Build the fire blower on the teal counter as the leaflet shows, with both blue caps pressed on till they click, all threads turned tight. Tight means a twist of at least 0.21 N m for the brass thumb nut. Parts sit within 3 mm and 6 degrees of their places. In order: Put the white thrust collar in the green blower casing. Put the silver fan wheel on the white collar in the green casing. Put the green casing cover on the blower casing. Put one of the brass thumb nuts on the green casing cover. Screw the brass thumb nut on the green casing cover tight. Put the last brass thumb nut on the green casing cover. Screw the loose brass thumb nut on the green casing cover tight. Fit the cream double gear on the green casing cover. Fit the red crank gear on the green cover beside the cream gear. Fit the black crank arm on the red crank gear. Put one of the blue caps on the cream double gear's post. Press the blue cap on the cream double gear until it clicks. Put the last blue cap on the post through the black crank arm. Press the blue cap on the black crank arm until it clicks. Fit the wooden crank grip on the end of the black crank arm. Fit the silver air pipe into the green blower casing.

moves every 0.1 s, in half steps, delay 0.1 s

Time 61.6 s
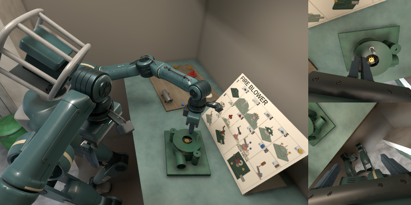C542 R467613325500600500460500409110e432590266 L541660379500600499466499406008e492614436

L500512500
L500512500
L499512498
L499510498
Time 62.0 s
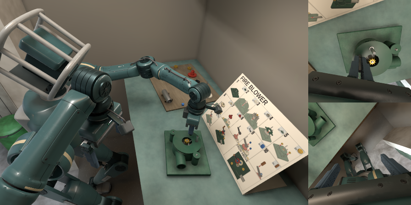C542 R467613325500600500460500409110e432590266 L541663379500600499466499406008e492616436

L500508500
L500504500
L500502500
hold
hold
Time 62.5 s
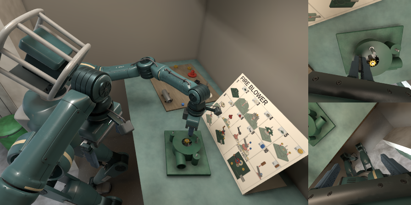C542 R467613325500600500460500409110e432590266 L541665379500600499466499406008e492617436

L500502500500500500537
hold
hold
hold
hold
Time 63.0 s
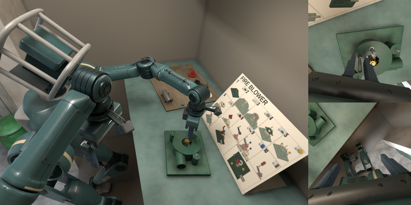C542 R467613325500600500460500409110e432590266 L541665379500600500466500406027e493617436

hold
hold
hold
L500490500
L498468501
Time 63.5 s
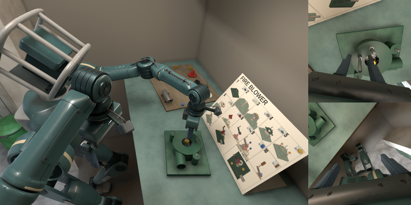C542 R467613325500600500460500409110e432590266 L541665379500600499466499406045e493617436

L497448499
L499440498e490466485
L501438506500496500500
L500432518500488500500
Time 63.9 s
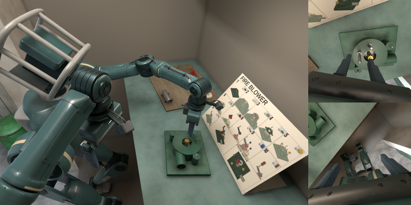C542 R467613325500600500460500409110e432590266 L541656379500600499466499406045e491612435

L495446547500470500500
L493478587500446500500
L489506615501430502500e489492618
L487518624501422502500e481496620
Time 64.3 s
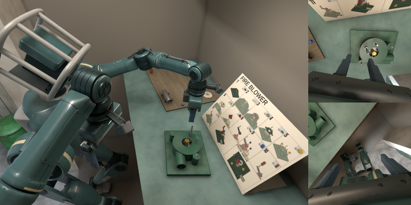C542 R467613325500600500460500409110e432590266 L540646389501600499488499401045e490607443

L486520622501420502500e476502611
L489520623500420500500e468508609
L490520624500422500500e463508600
L488520625501422502500e457510592
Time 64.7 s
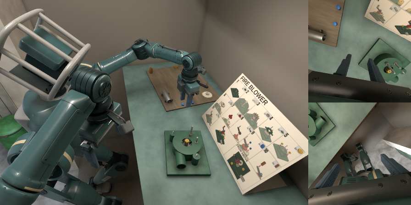C542 R467613325500600500460500409110e432590266 L537650415501600499544499410045e484607468

L489520623501420502500e454510582
L490520620501422502500
L489518611501428502500
L490516599501436502500
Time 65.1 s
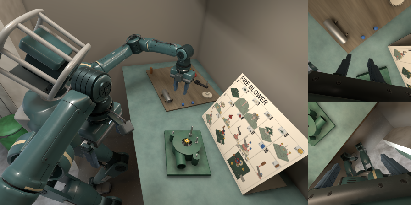C542 R467613325500600500460500409110e432590266 L534654441501600499586499449045e475610486

L493512578502450499500
L495510556502464499500
L496506536500478500500
hold
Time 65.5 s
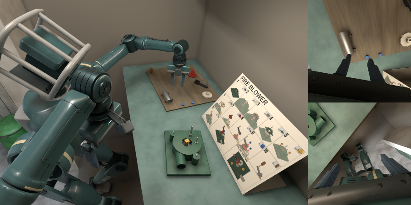C542 R467613325500600500460500409110e432590266 L533657459501600500599499485045e468613495

hold
hold
hold
hold
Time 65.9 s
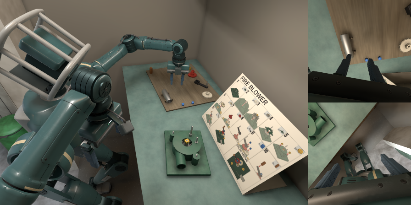C542 R467613325500600500460500409110e432590266 L532657461501600500599499489045e467614496

hold
L499500498
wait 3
B499502499
B497507494
B496515488
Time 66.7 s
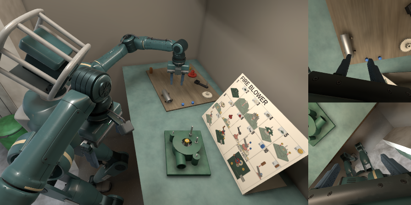C542 R467613326500600500459500409110e432590266 L532657460500600500599499488045e467614496

B494523483
B493529479
B492532476
B492532475
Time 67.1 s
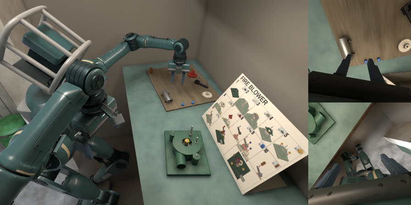C542 R462613333500600500454500411110e425590274 L534657464500600500599499483045e470614502

B492530476
B493527479
B494521483
B496513489
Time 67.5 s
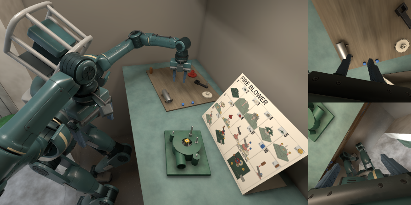C542 R456613341500600500449500414110e415590286 L537657467500600500597499476045e476614510

L501500497 B499505496
L501500497
hold
hold
